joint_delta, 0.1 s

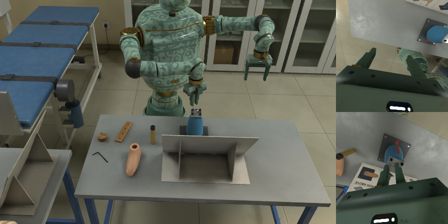R joints 100 19 -92 99 123 -106 105, 468 -39 942, 0 1 -100, -14 99 1, 16. L joints 118 44 -97 88 142 -118 58, 541 261 1063, 1 0 -100, -43 -90 0, 85. Torso joints 283. Base. Camera 1544 -666 1868, -71 32 -62, 40 92 1

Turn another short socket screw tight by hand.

R458495553486497437262500 L499500500500499501499500 B500500500
